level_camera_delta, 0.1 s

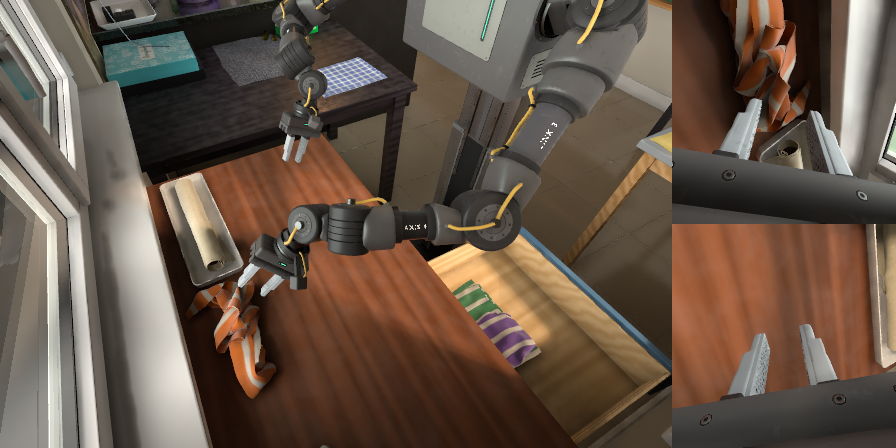R -134 695 855, -32 87 -37, -78 -47 -42, 31. L -179 682 419, -64 75 -18, -77 -64 3, 44. Camera 1606, -1 76 65, 100 1 0

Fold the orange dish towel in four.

R500501500500500500500 L497504499
